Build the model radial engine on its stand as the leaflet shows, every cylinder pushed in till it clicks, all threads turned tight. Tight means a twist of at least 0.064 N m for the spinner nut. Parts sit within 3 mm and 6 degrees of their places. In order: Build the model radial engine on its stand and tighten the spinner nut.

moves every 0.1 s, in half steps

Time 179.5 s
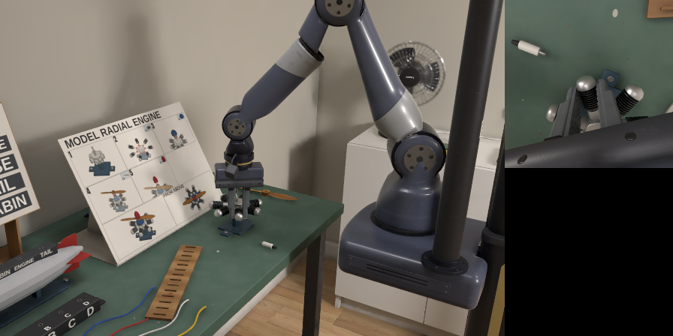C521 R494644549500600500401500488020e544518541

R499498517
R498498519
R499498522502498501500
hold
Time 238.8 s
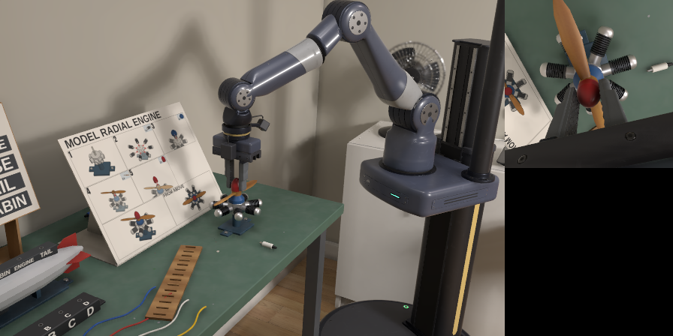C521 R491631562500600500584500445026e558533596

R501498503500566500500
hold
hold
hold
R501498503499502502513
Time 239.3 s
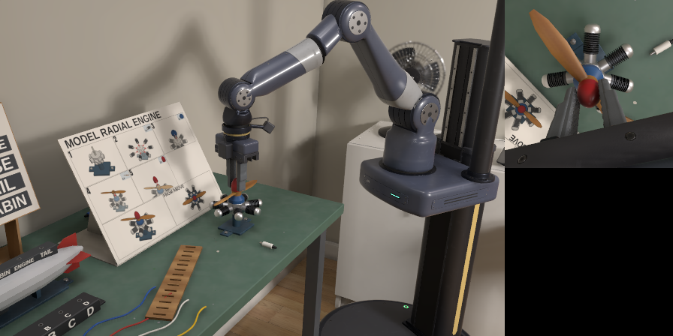C521 R491631562500600500565500424025e558533596

hold
R501498503500502500500
hold
R502488501500500500532
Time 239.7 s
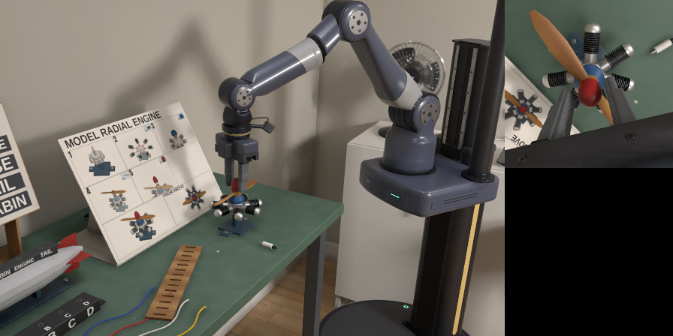C521 R491631562500600500564500424038e558533596

R502468501
R502442501
R501420503
R501408503
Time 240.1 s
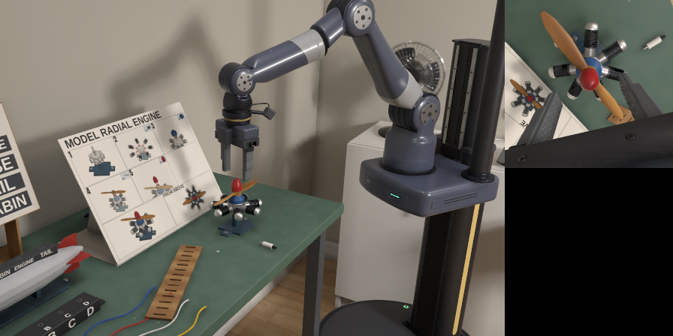C521 R491620562500600500565500424070e561529597

R501406503
R504420502
R504442502
R502464501
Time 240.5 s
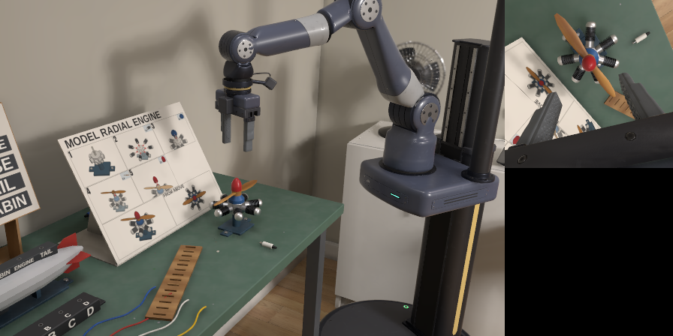C521 R491603562500600500565500424070e565526599

R501484503
R501496503
hold
hold
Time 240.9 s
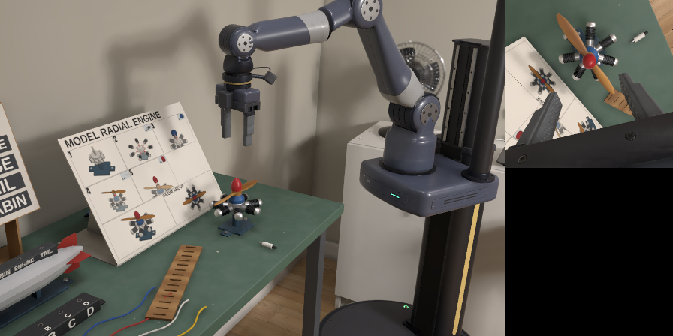C521 R491601562500600500565500424070e565525599

hold
hold
hold
hold
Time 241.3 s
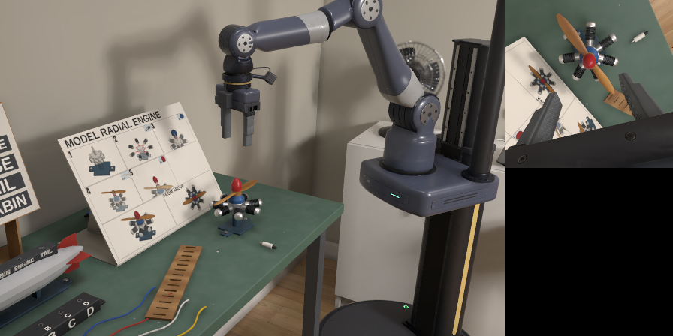C521 R491601562500600500565500424070e565526599

hold
hold
hold
hold
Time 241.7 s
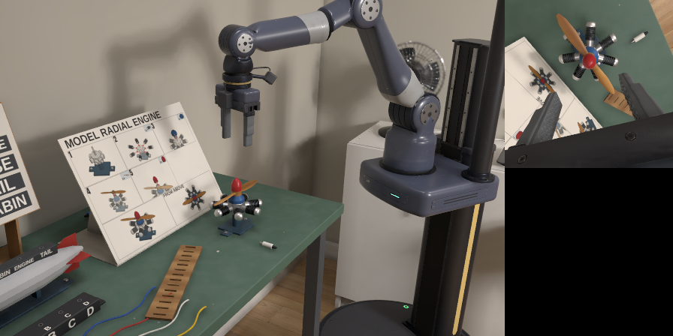C521 R491601562500600500565500424070e565526599

done
